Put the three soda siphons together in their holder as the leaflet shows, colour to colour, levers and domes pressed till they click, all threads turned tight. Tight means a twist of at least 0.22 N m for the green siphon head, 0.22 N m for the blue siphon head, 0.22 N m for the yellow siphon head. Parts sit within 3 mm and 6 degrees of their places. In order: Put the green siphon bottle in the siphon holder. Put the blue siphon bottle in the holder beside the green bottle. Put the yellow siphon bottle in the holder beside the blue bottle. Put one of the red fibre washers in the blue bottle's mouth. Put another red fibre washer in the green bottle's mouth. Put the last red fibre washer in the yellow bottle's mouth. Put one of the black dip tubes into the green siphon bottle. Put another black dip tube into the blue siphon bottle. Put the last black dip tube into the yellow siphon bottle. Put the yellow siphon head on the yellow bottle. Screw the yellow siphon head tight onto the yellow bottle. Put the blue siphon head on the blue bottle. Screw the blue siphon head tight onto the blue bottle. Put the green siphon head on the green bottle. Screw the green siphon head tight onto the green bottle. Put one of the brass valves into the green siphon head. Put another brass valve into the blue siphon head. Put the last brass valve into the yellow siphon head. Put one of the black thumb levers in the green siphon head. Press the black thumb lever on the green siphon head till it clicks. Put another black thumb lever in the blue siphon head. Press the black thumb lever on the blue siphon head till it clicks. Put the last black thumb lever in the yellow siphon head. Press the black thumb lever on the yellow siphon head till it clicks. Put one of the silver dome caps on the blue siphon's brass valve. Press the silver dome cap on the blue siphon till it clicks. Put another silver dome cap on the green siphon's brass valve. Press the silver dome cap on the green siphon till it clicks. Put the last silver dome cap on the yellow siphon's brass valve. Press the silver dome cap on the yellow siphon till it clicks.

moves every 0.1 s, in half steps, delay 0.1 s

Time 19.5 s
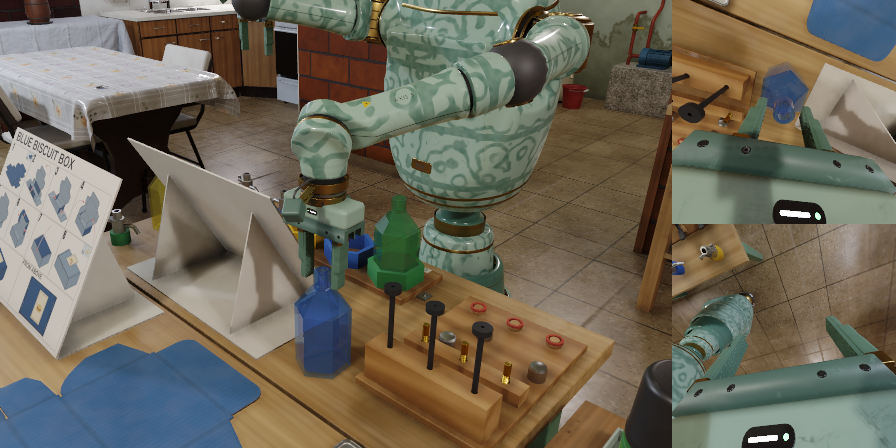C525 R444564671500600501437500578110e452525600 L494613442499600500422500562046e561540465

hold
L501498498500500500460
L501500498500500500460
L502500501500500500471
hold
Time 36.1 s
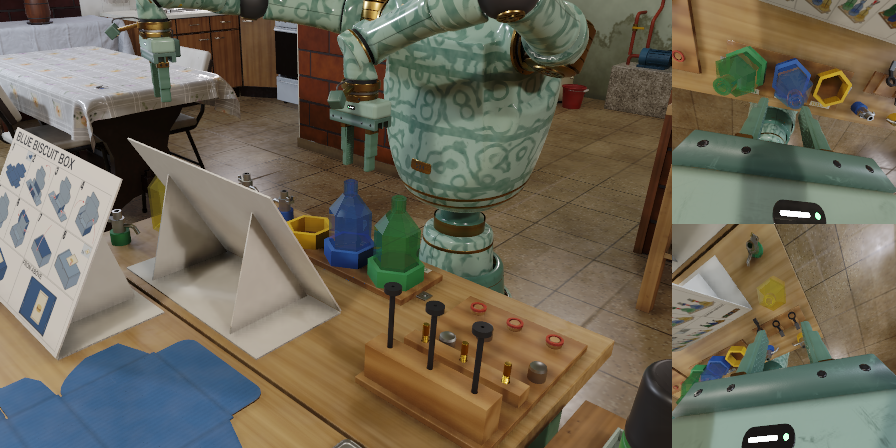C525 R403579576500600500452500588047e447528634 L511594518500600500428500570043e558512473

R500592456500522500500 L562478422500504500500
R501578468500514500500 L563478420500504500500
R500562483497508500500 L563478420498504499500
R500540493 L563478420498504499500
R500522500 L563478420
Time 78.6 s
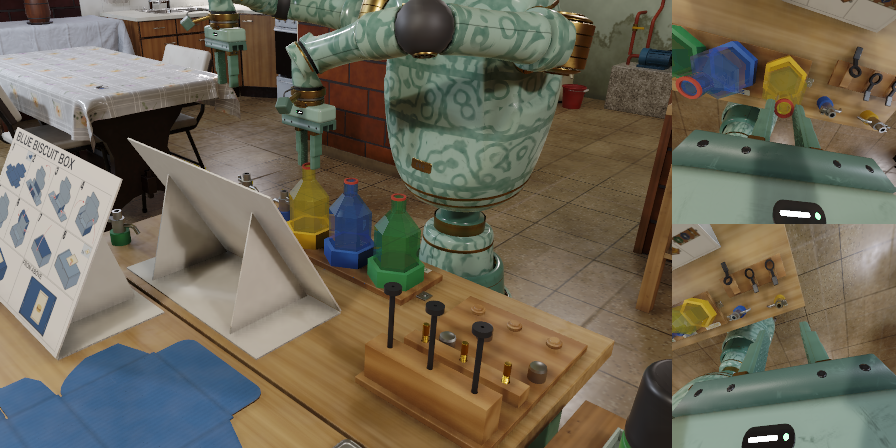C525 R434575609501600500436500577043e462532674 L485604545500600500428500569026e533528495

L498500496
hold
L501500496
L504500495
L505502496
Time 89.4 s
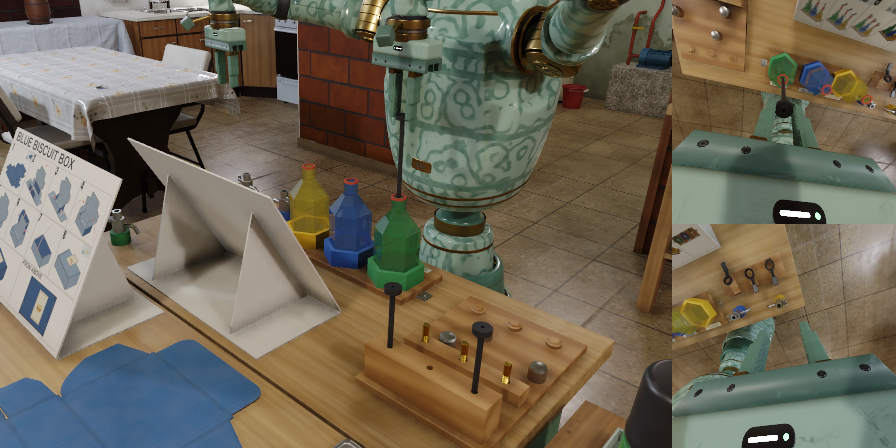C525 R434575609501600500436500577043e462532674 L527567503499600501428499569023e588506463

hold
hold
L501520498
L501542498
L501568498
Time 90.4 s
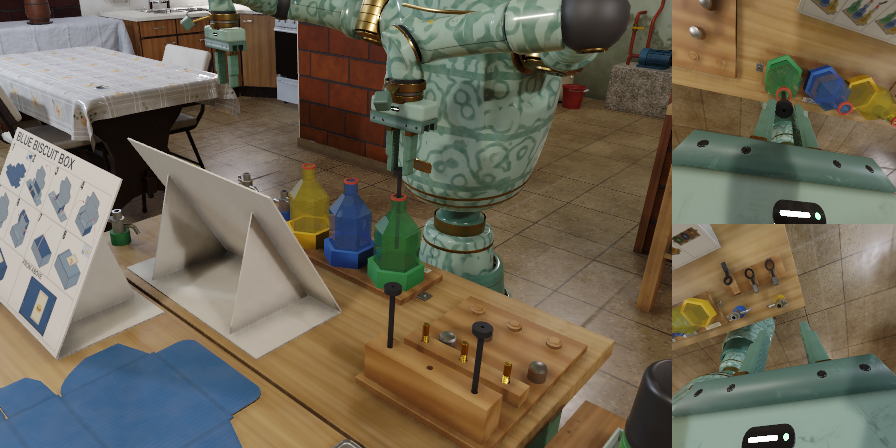C525 R434575609501600500436500577043e462532674 L527594503500600501428499569023e583520459

L502532501
L501516498
L501506498
hold
hold
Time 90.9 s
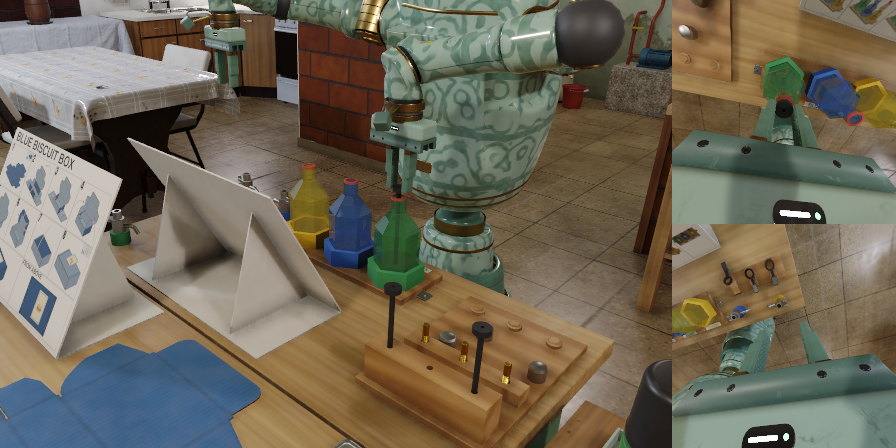C525 R434575609501600500436500577043e462532674 L527600503499600501428499569023e582525458

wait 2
L500506503
L500512503
L500514503
L502510501
hold
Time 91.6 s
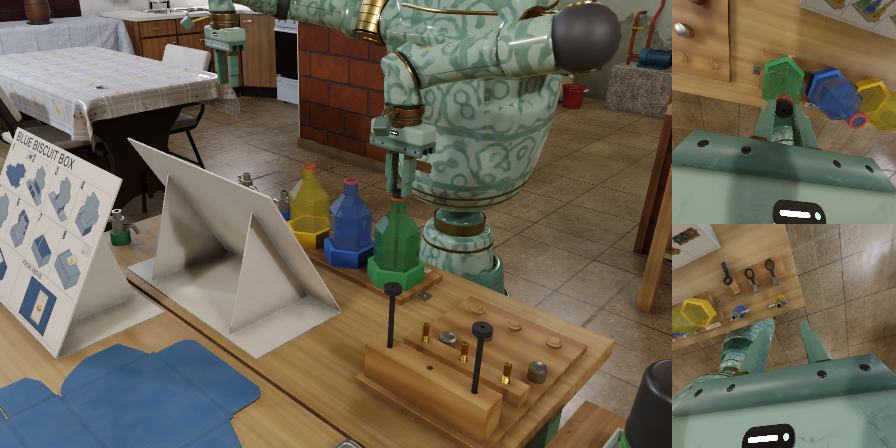C525 R434575609501600500436500577043e462532674 L527602504499600501428499569023e581527458

hold
L500500500
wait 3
L502500501500500500516
hold
hold
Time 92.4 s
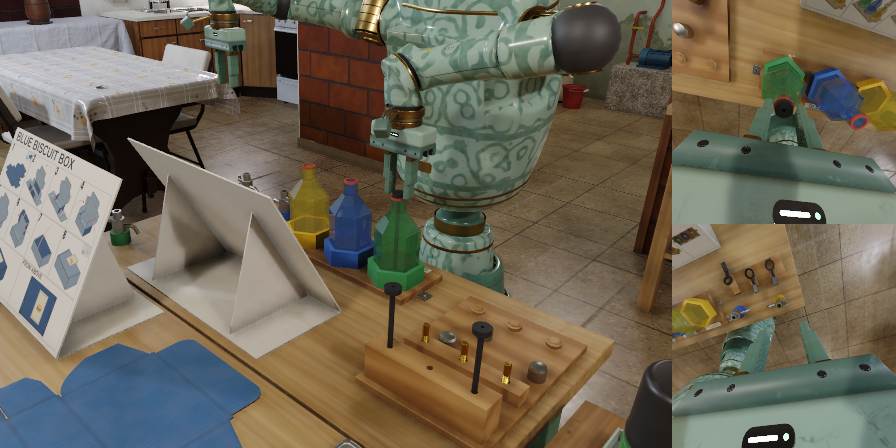C525 R434575609501600500436500577043e462532674 L527603504499600501428499569039e581527458

hold
L500498500
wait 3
L502482497
L504464488
L506464465498500499500
L510476438
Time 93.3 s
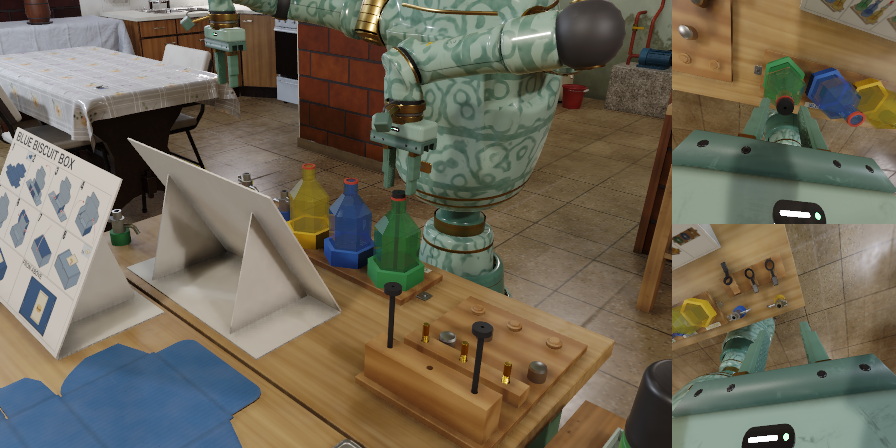C525 R434575609501600500436500577043e462532674 L528599503499600501428499569039e583525458

L516490417
L519496403
L518498397
L518498397
L518500397
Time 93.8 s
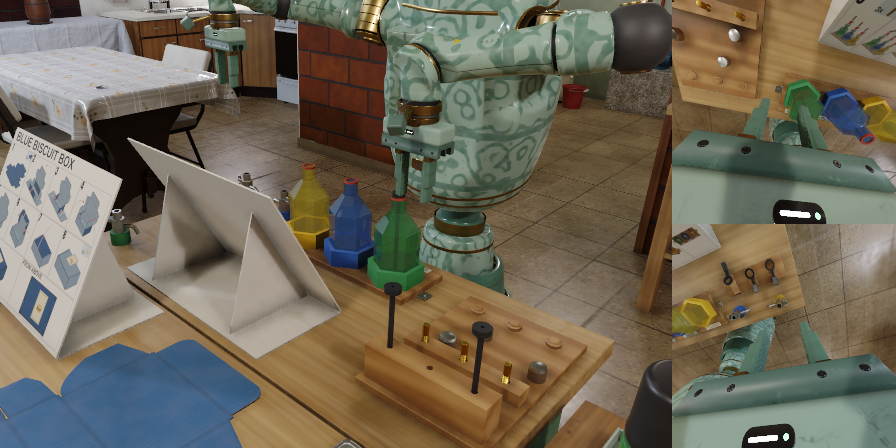C525 R434575609501600500436501577043e462532674 L532596480500600500428500569039e599527456

L518500397
L519500395
L518498397
L517498399
L515500397
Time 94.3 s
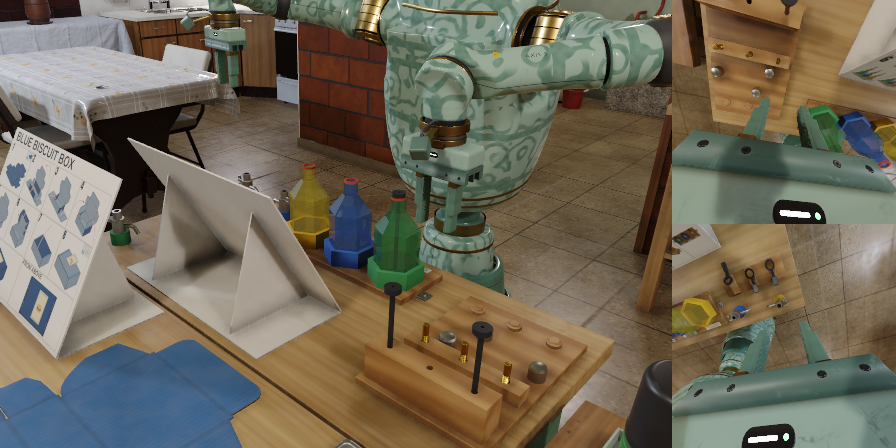C525 R434575609501600500436501577043e462532674 L537596452500600501428500569039e609531456

L517500396
L517498399
L517498396
L515500397
L515502405
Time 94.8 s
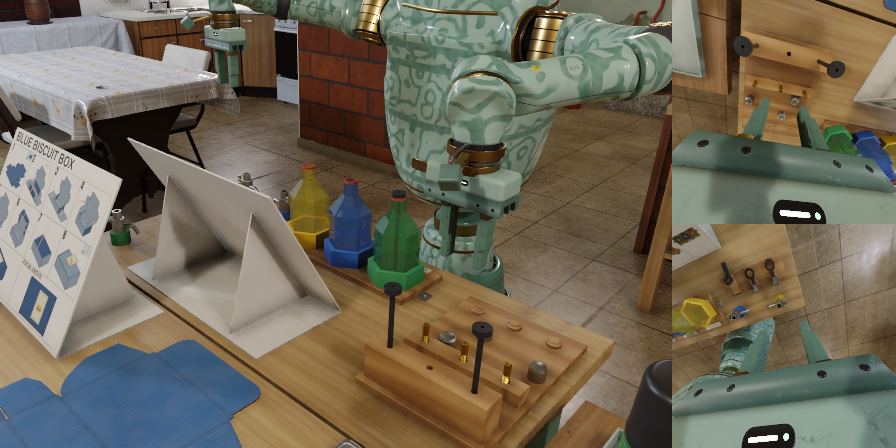C525 R434575609501600500436500577043e462532674 L542596424500600501428500569039e607533455

L513506418
L508518441
L503530465497498500500
L499526484
L498514496
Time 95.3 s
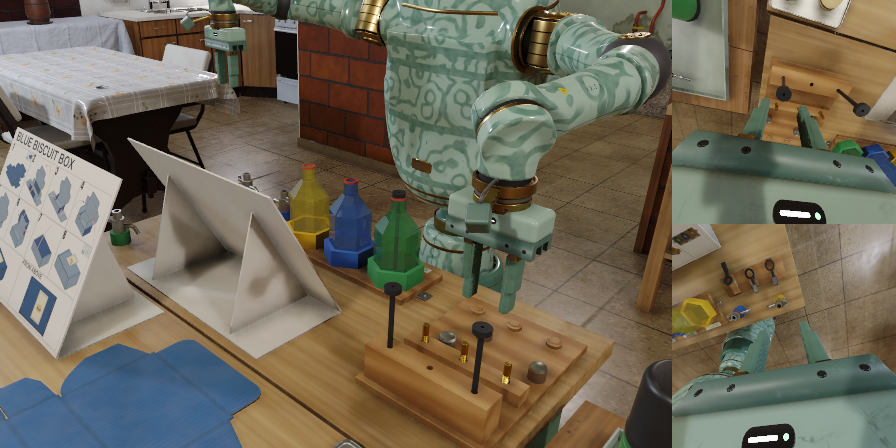C525 R434575609501600500436500577043e462532674 L545600405500600501427500569039e598537455

L498506499
L500502500
hold
hold
hold
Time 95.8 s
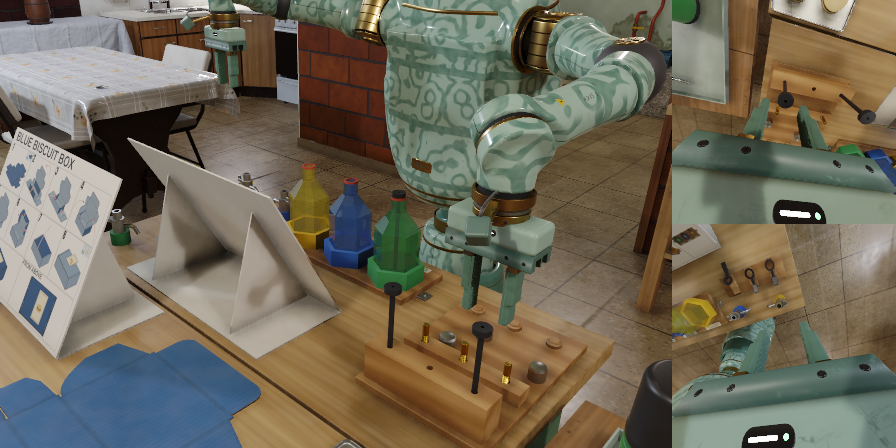C525 R434575609501600500436500577043e462532674 L545602405500600500427500569039e597538455

L497508500500502500500
L494518501
L496522502
L499522502
L500516500e499502502
L500510500e497498500
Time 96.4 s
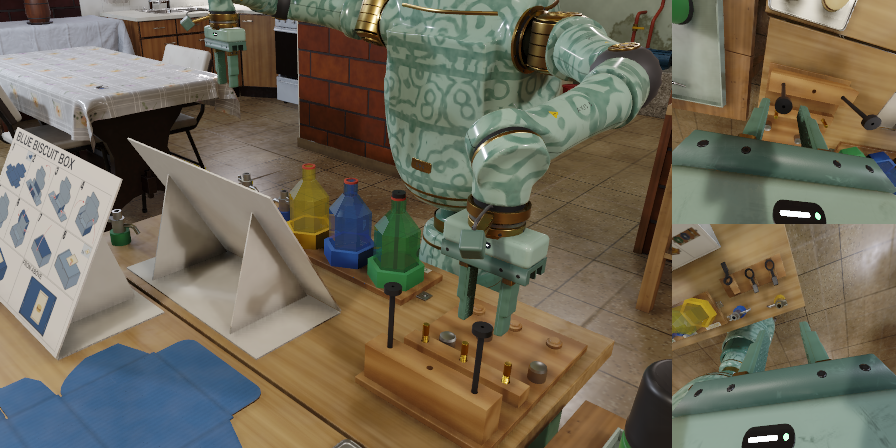C525 R434575609501600500436500577043e462532674 L544606405500600500428500569039e596540455

L500504500
L500502500
hold
hold
L502498501500500500461
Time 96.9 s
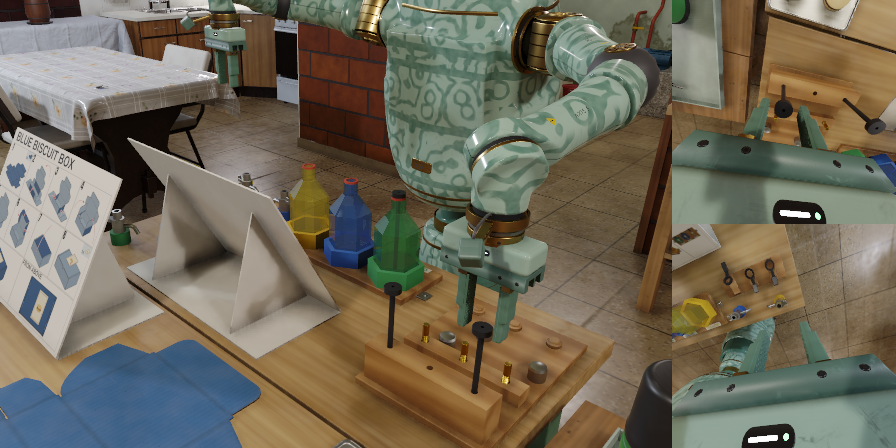C525 R434575609501600500436500577043e462532674 L544608405500600500428500569039e595540455

hold
hold
hold
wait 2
L500476500
L500450500
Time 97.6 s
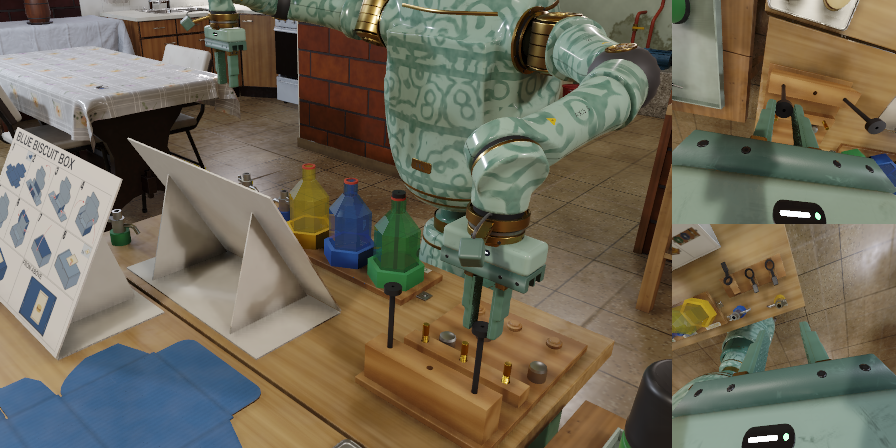C525 R434575609501600500436500577043e462532674 L544608405500600500428500569023e595540455

L500420503
L502402504
L500404510
L496418522500500500500
L486444549
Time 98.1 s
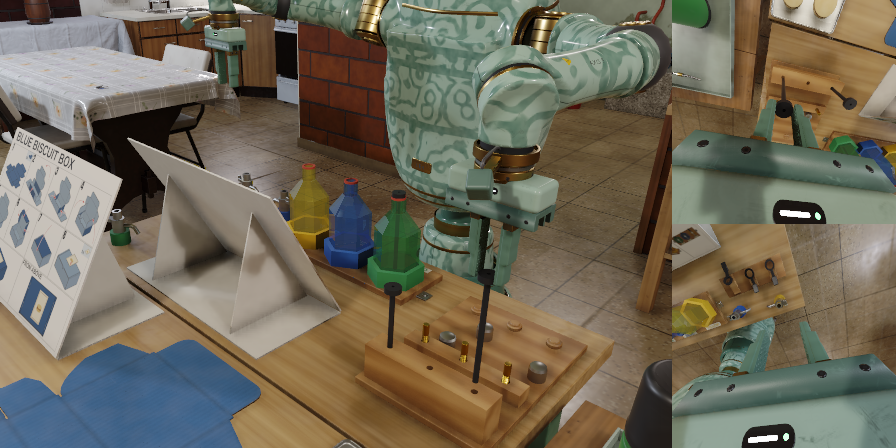C525 R434575609501600500436500577043e462532674 L544588405500600500428500569023e597532455

L476464577e528472503
L472476596
L469480604
L469482606
L468480608
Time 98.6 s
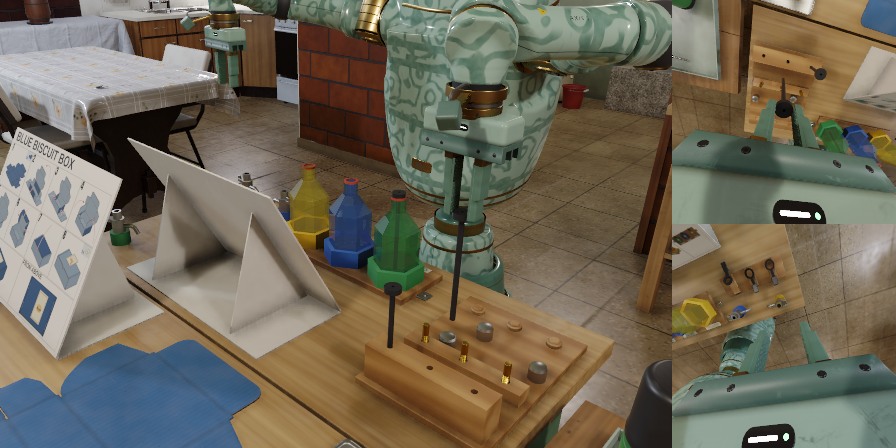C525 R434575609501600500436500577043e462532674 L538578423500600499428501569023e604525456

L467480610
L467482610
L467482607
L467482607
L467482610
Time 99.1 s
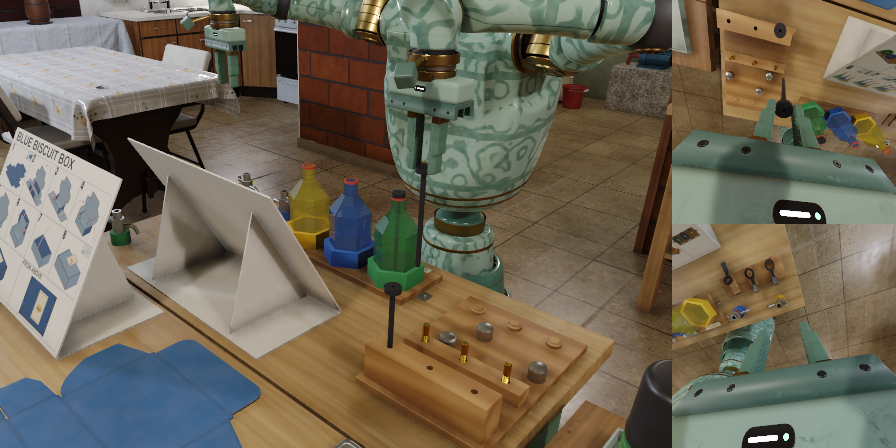C525 R434575609501600500436500577043e462532674 L529572454500600499428501569023e602519457

L467482610
L467482607
L467480607
L468480605
L469480606
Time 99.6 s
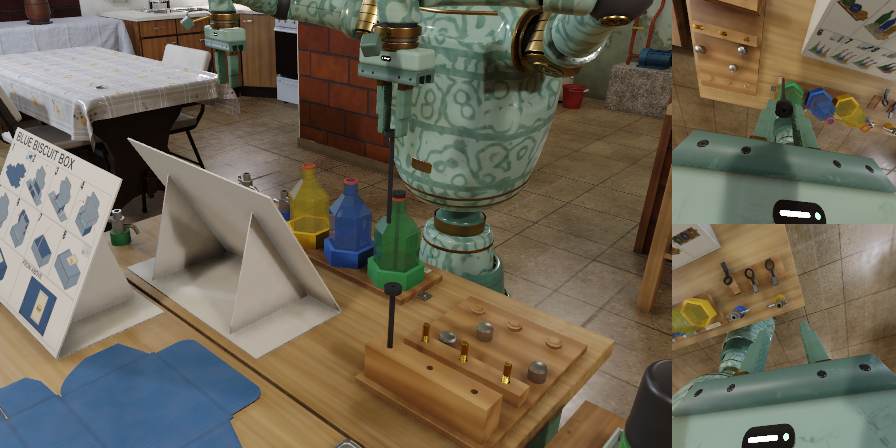C525 R434575609501600500436500577043e462532674 L521567479500600499428501569023e589510461

L468482608
L467482607
L469482604
L470482599
L475492581
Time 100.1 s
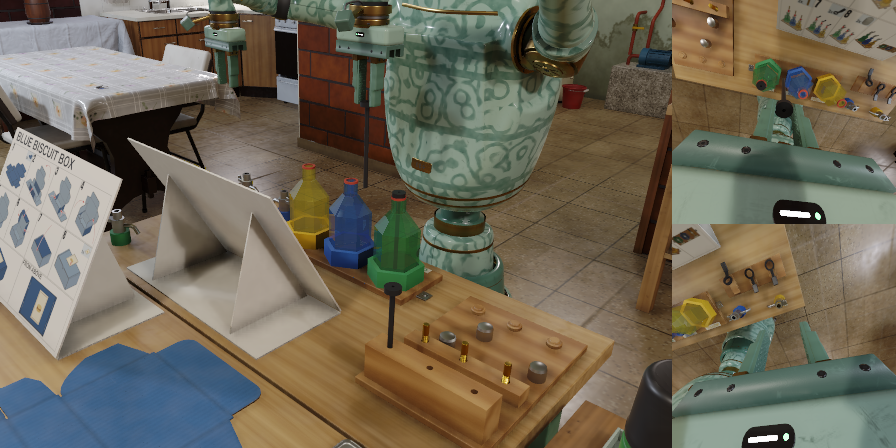C525 R434575609501600500436500577043e462532674 L511562510500600499428501569023e572500471

L481500560
L488506536
L495508516
L500506507
hold
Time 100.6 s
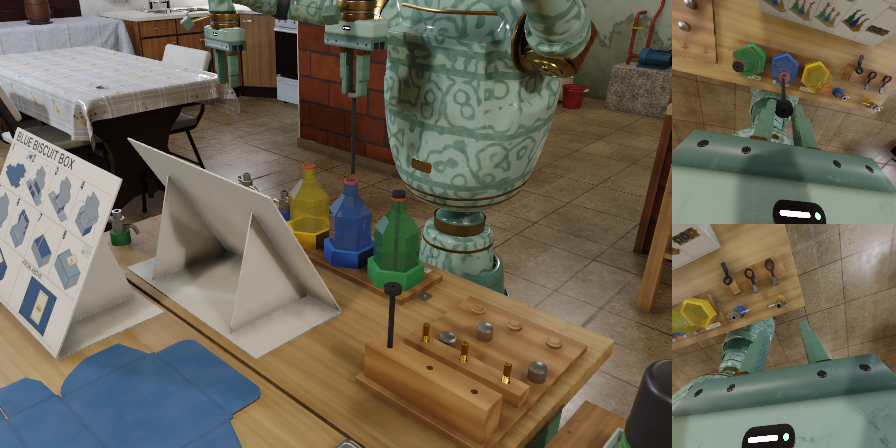C525 R434575609501600500436500577043e462532674 L506562524500600499428500569023e563497479

hold
hold
hold
L500502497
L498506499
L498508499
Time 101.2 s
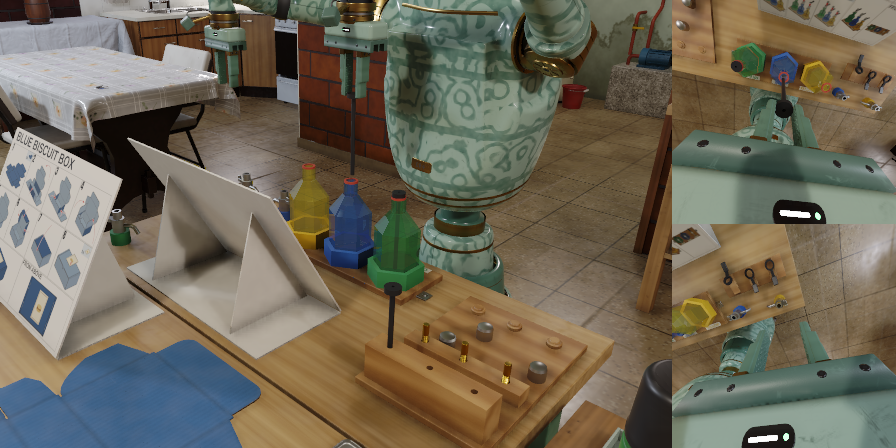C525 R434575609501600500436500577043e462532674 L506563524500600500428500569023e562497479

L498508499
L498510499
L500510500
L500510500
L500508500
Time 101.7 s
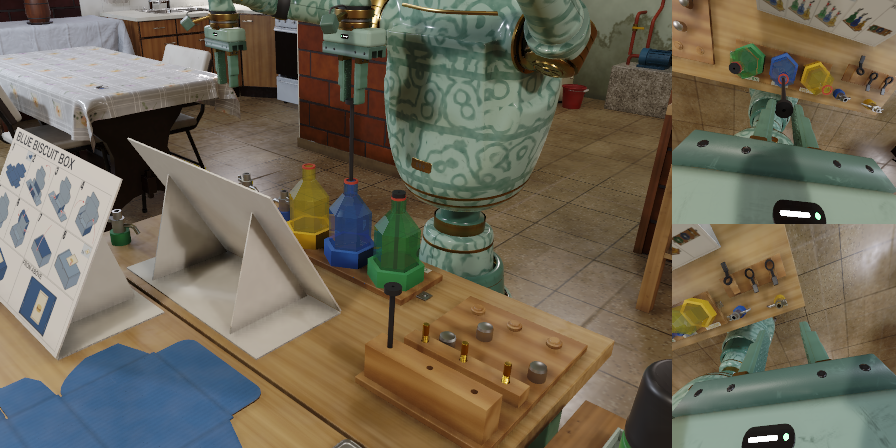C525 R434575609501600500436500577043e462532674 L506565524500600500428500569023e561498478

L502508501
L502510501
L502508501
hold
hold
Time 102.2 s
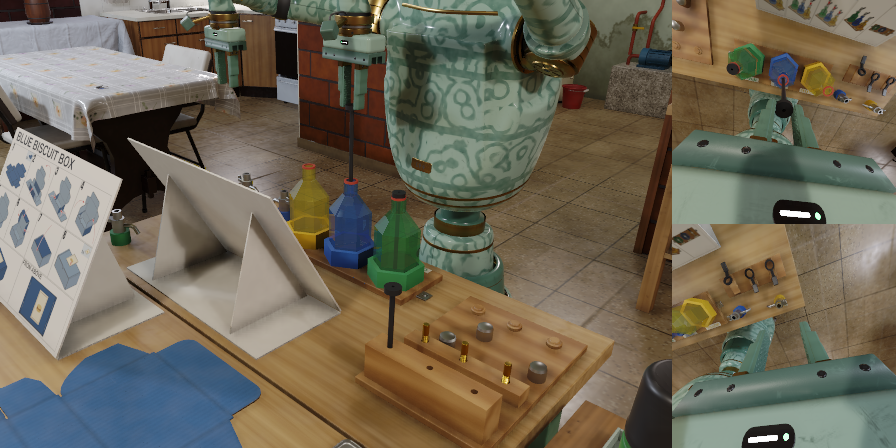C525 R434575609501600500436500577043e462532674 L506568524500600500428500569023e561500478

hold
L500518500
L500542500
L501568498
L501586498
L503592500
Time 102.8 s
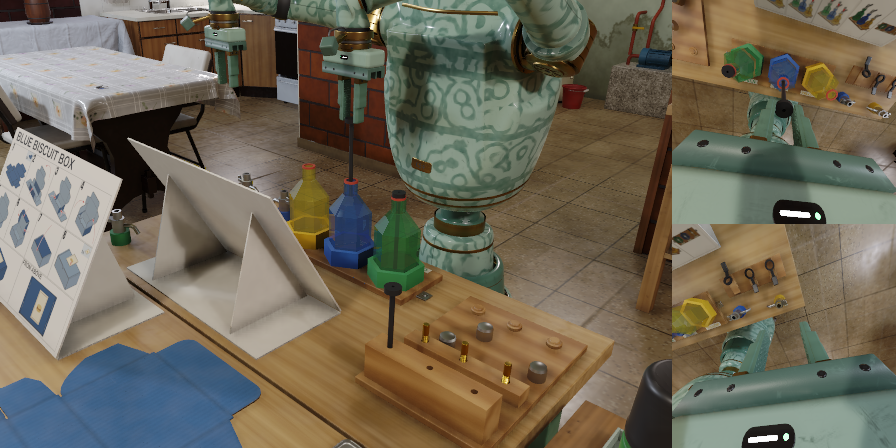C525 R434575609501600500436500577043e462532674 L506576524500600500428500569023e558504477

L503588500
L501568498
L500550500
L502530501
L502516501
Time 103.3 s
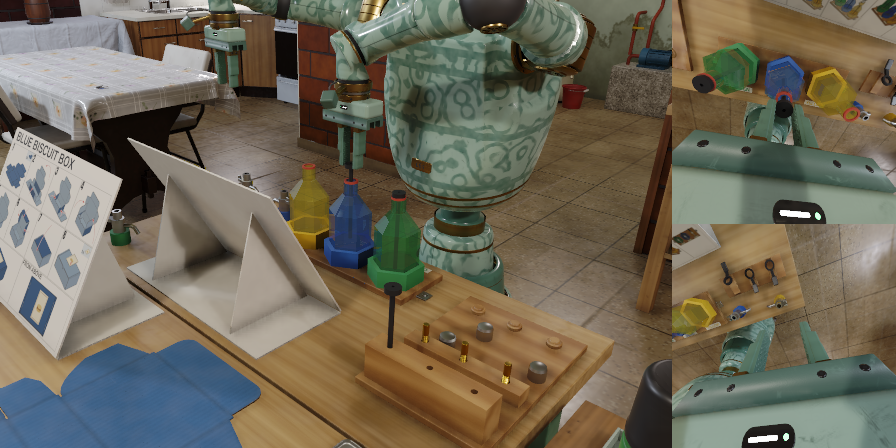C525 R434575609501600500436500577043e462532674 L506597524500600500428500569023e553516475

L500506500
L500502500
hold
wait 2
L502506501
L503514502
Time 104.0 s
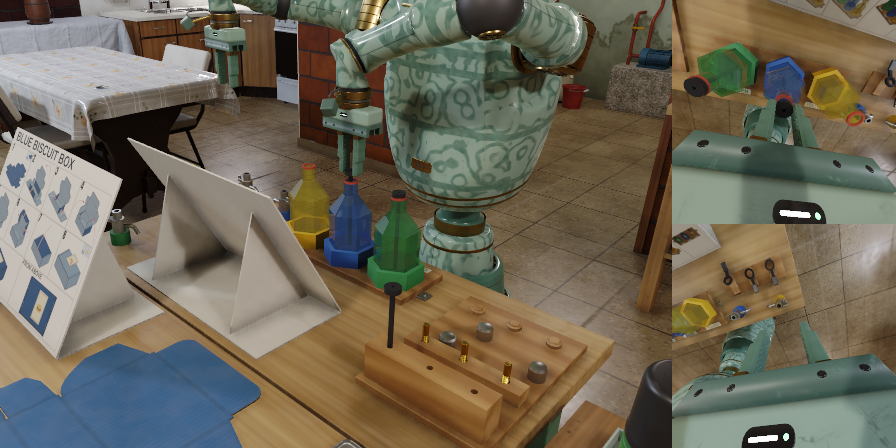C525 R434575609501600500436500577043e462532674 L506600524500600500428500569023e553518475

L502514501
L500510500
L500506500
hold
hold
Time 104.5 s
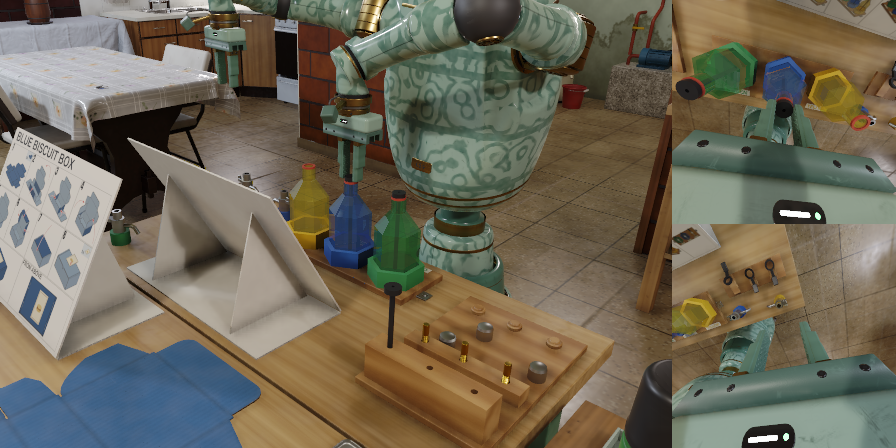C525 R434575609501600500436500577043e462532674 L506603524500600500428500569023e552520475

L503500500500500500516
hold
hold
hold
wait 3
L501480498
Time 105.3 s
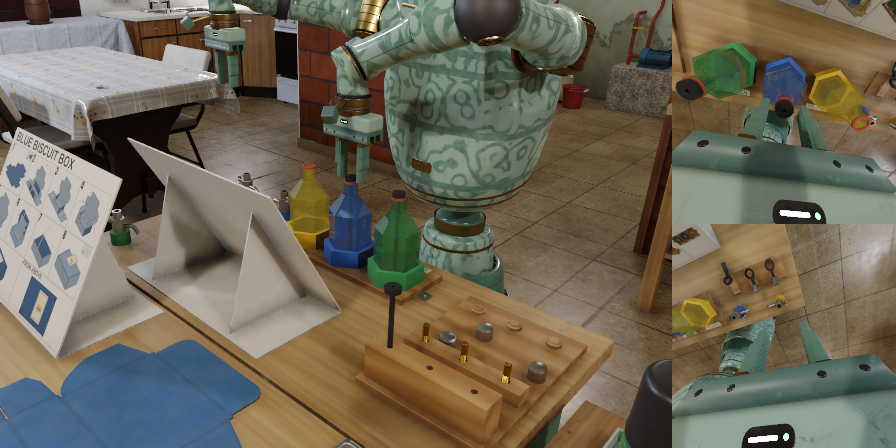C525 R434575609501600500436500577043e462532674 L506603524500600500428500569039e552520474

L502462494
L504460474
L507470450501500498500
L510484425
L514494406
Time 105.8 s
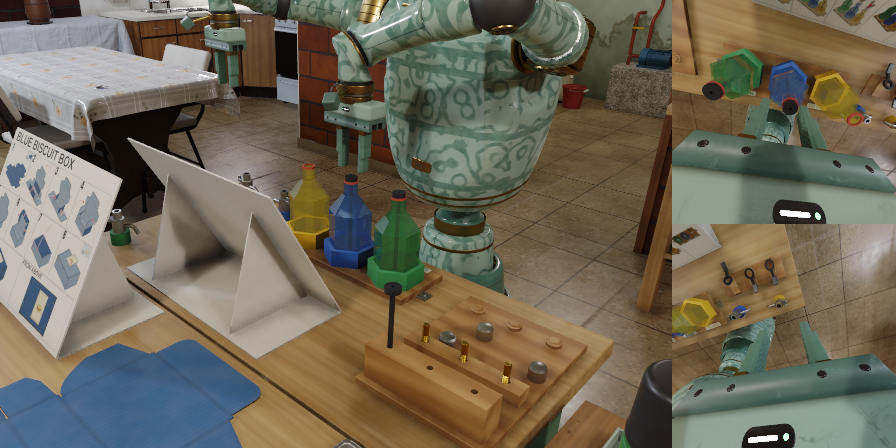C525 R434575609501600500436501577043e462532674 L507596520499600500428500569039e557516472

L514500399
L514500396
L513500398
L513500398
L514500399
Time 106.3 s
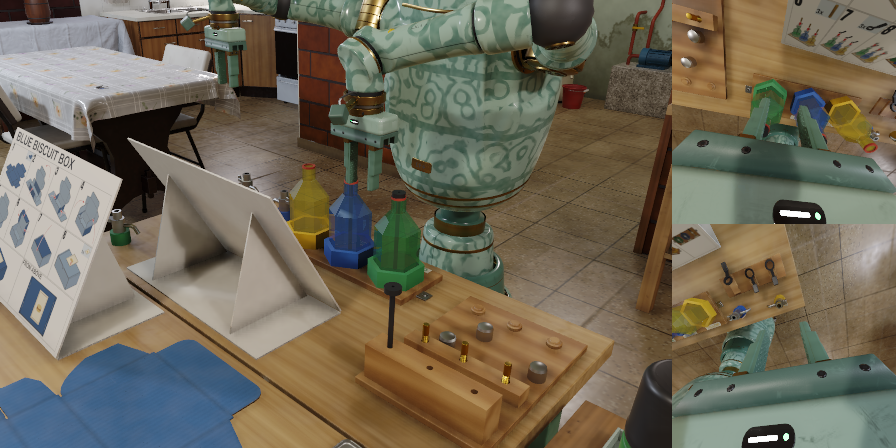C525 R434575609501600500436501577043e462532674 L510595492500600501428500569039e574520462

L514500399
L514500399
L511500399
L511500399
L511500399
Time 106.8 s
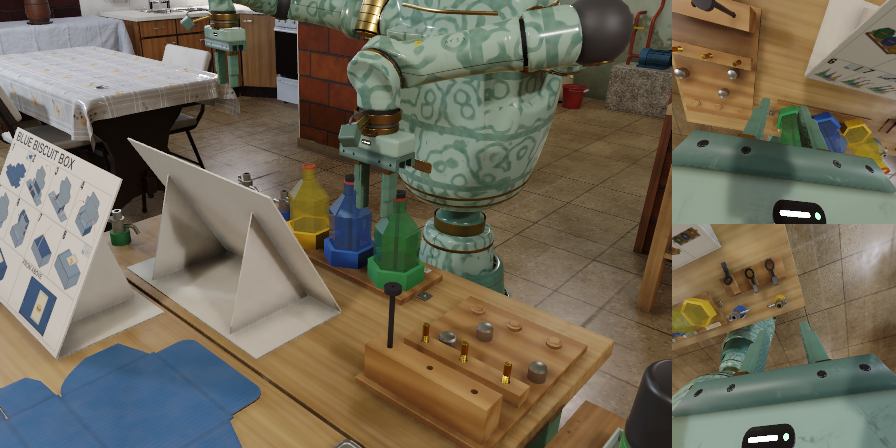C525 R434575609501600500436501577043e462532674 L514595464500600501428500569039e585525458

L513500398
L514500399
L513504408
L509508420
L507520443
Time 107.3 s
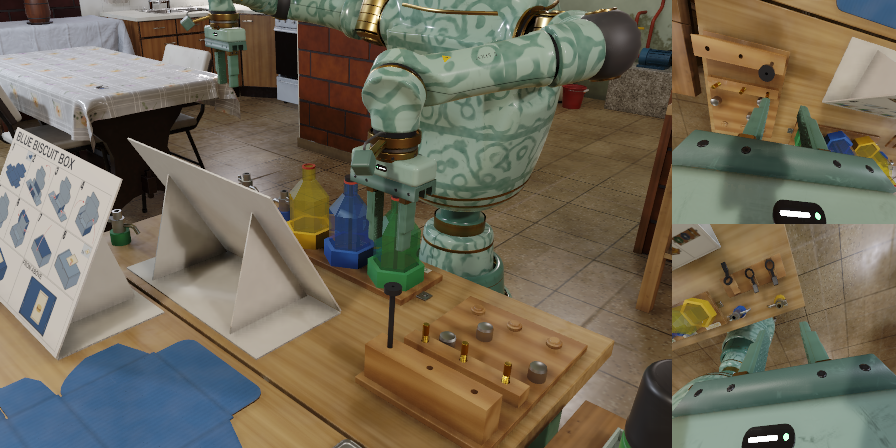C525 R434575609501600500436500577043e462532674 L518596437501600501428500569039e587529456

L501528468
L499524487
L500516497
hold
hold
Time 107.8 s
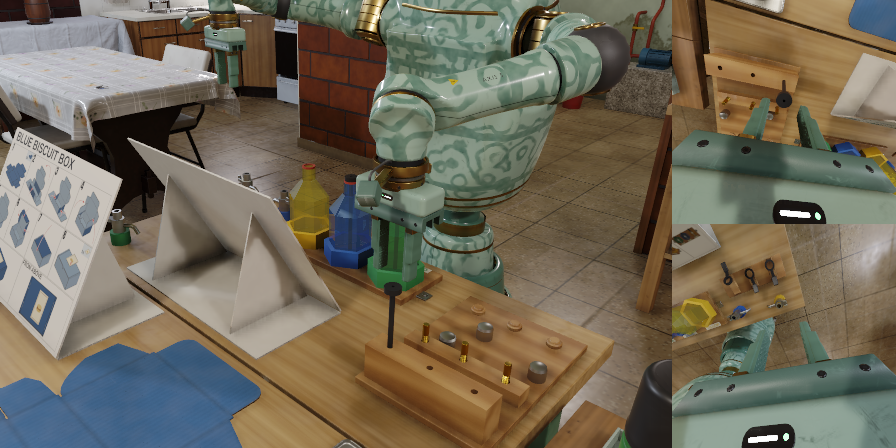C525 R434575609501600500436500577043e462532674 L519602429501600500428500569039e585534456

L500500500
hold
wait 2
L502508501
L502518501
L500522500500498500500
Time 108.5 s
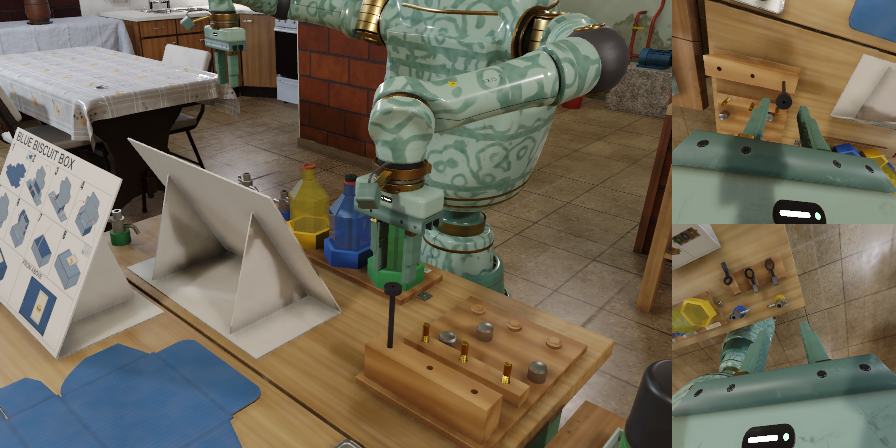C525 R434575609501600500436500577043e462532674 L519603429500600500428500569039e585534456

L500520500
L500516500
L500510500
L500504500
L502502501
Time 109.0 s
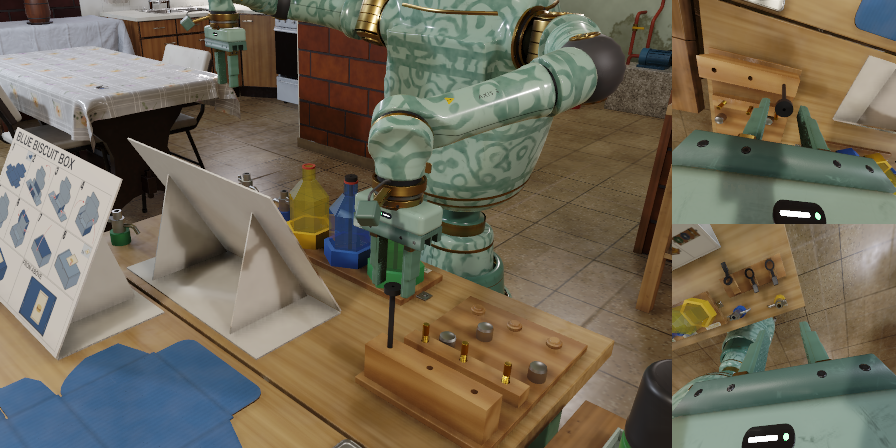C525 R434575609501600500436500577043e462532674 L519608429501600500427500569039e584537457

hold
hold
L500498500500500500461
hold
hold
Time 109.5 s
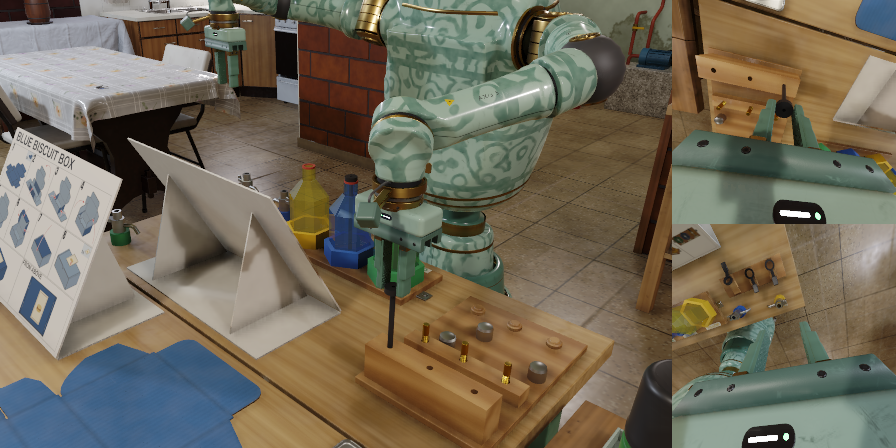C525 R434575609501600500436500577043e462532674 L519608429501600500427500569023e584537456

hold
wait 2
L502478501
L502452501
L502422501499500502500
L502404504
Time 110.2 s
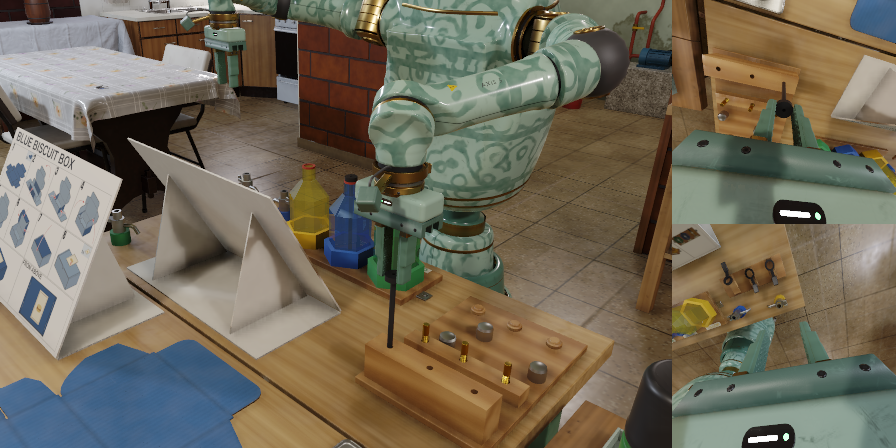C525 R434575609501600500436500577043e462532674 L519601429500600500427500569023e585535456

L501404508
L496418519e498454506
L487442545
L480462572
L476474591
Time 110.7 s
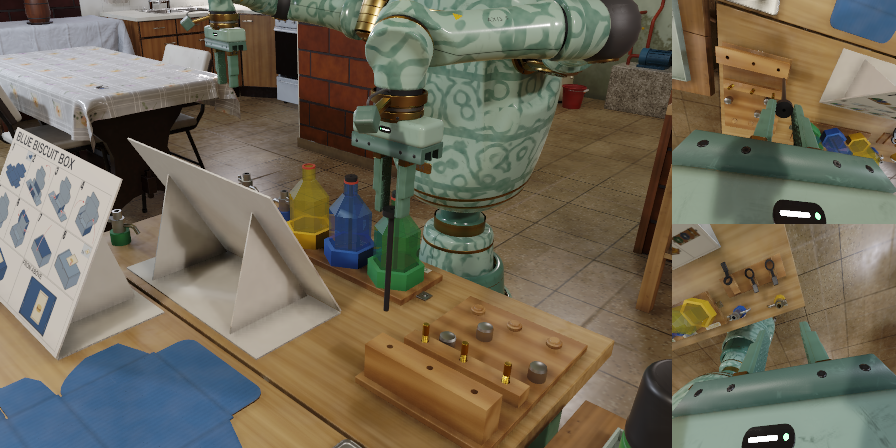C525 R434575609501600500436500577043e462532674 L517581435500600499427500569023e587523458

L473478602
L472480606
L472480603
L472480603
L471482605502502501500
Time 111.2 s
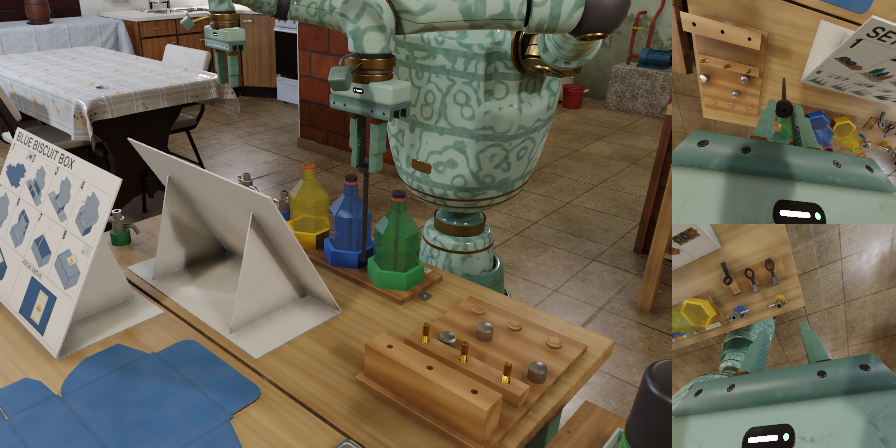C525 R434575609501600500436500577043e462532674 L509575462500600499427501569023e583516460

L471480605
L472480603
L472480603
L473480604
L472480603
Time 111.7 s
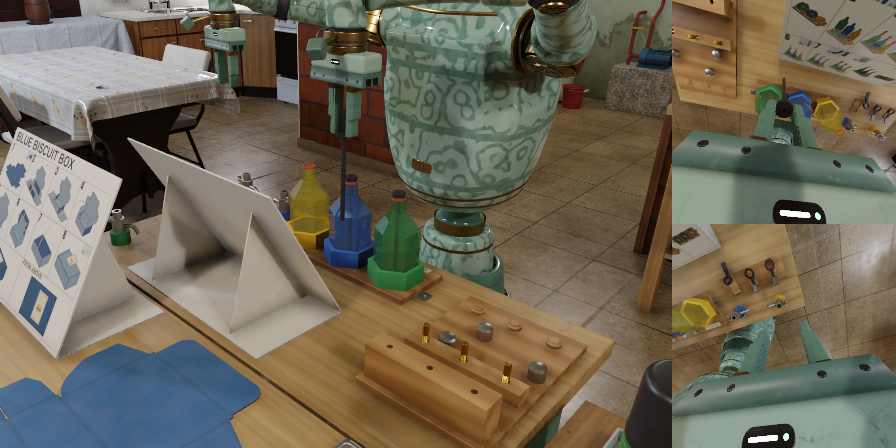C525 R434575609501600500436500577043e462532674 L501570490500600499428500569023e572508467

L472480603
L472480603
L472480603
L472480603
L472478603
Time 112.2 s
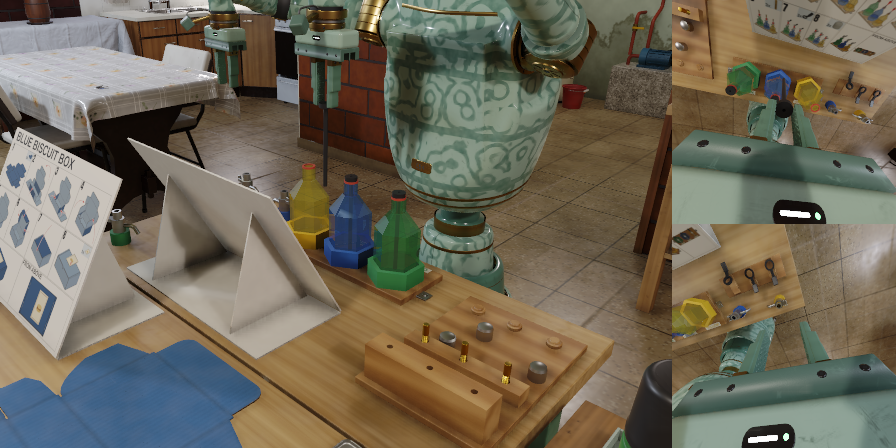C525 R434575609501600500436500577043e462532674 L493564518499600499428500569023e557500480

L474480600
L474482593
L480492575
L486502554
L492508531
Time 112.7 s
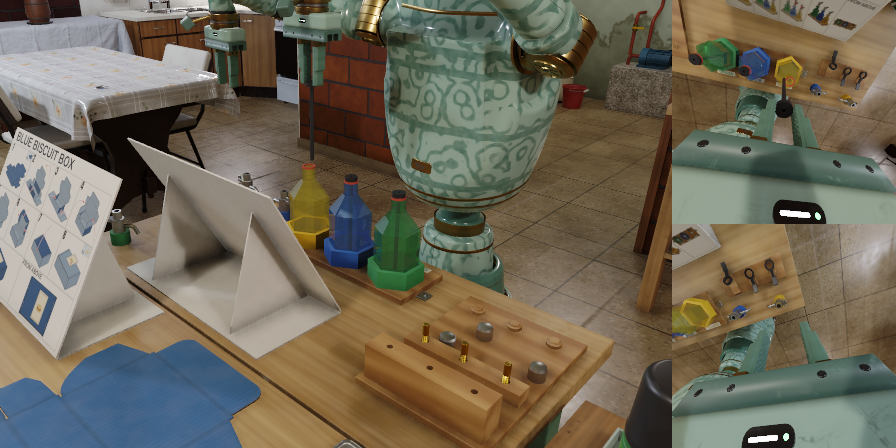C525 R434575609501600500436500577043e462532674 L486561542499600499428500569023e545496498

L497508515
L498504506
L500500503501500498500
hold
hold
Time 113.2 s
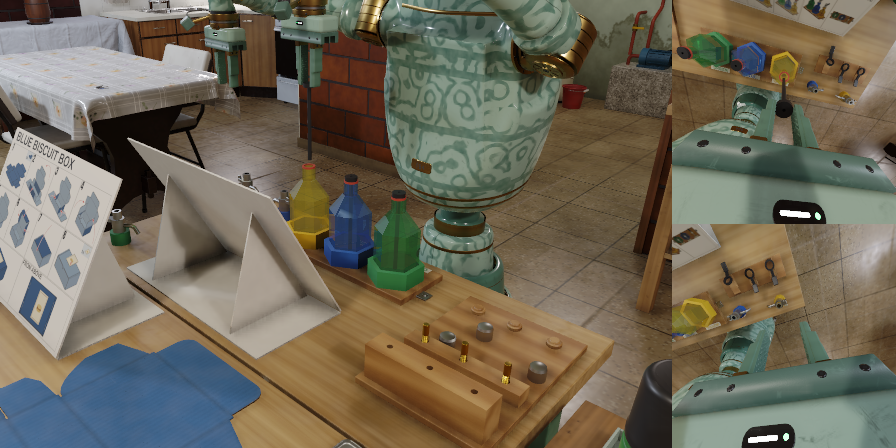C525 R434575609501600500436500577043e462532674 L485562545500600500428500569023e542497501

hold
L501502498
L501506498
L500510500
L500510500
L500510500
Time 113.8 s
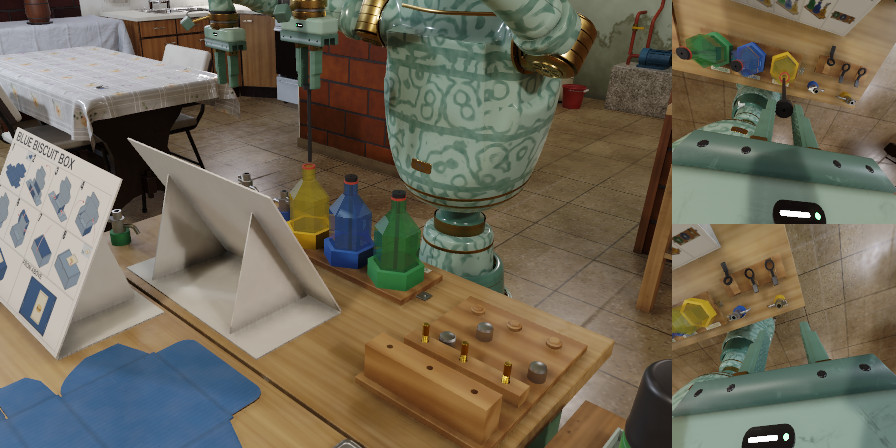C525 R434575609501600500436500577043e462532674 L485563545500600500428500569023e542498501

L500510500
L500510500
L500510500
L503510500
L503510500
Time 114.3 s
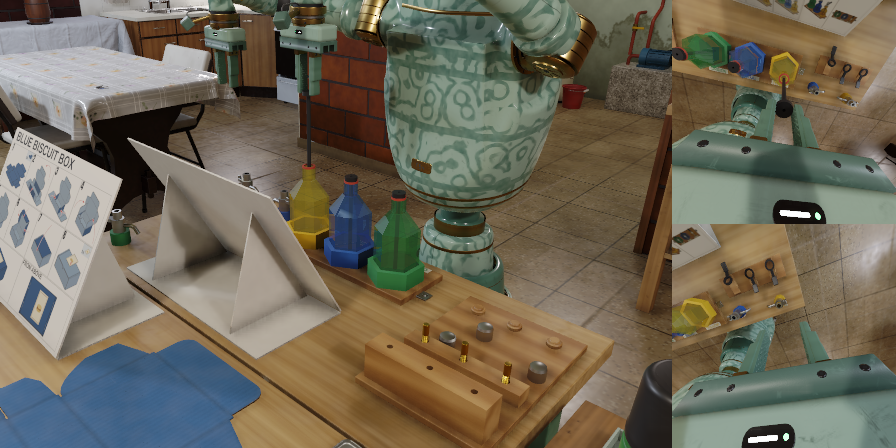C525 R434575609501600500436500577043e462532674 L485567545500600500428500569023e541499501

L500506500
L500502500
hold
hold
L502518501
